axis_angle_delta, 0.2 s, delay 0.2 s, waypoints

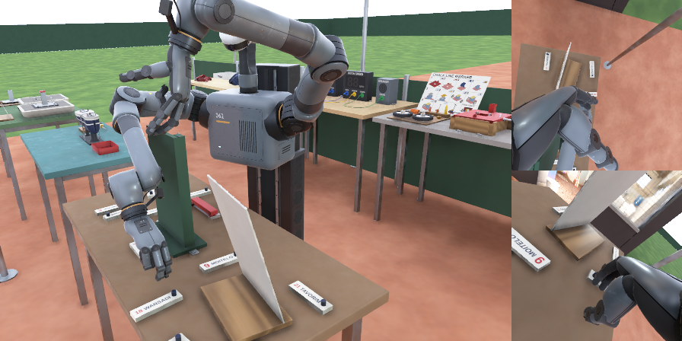R 610 100 54, 1 0 -100, 31 95 0, 44, tips 17 17 123, 26 77 125, 6 77 125, -13 40 67. L 647 164 479, 49 -73 -47, 3 -53 85, 96, tips 17 13 122, 29 -106 123, 6 -107 125, -13 -40 67. Base. Camera 1163 803 612, -77 -54 -34, -57 82 -3

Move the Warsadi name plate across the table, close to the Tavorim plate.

right position: 0.0 0.1 0.0; gripper: 4.4; thumb: 0.0 0.0 0.0; index: 0.1 0.1 0.0; middle: 0.0 0.0 0.0; ring: 0.0 0.0 -0.1
left position: 0.0 0.0 0.0; rotation: 0.80 0.39 -0.45 0.2; thumb: 0.0 0.0 0.0; ring: 0.0 0.0 0.0
base: 0.0 0.0 0.0
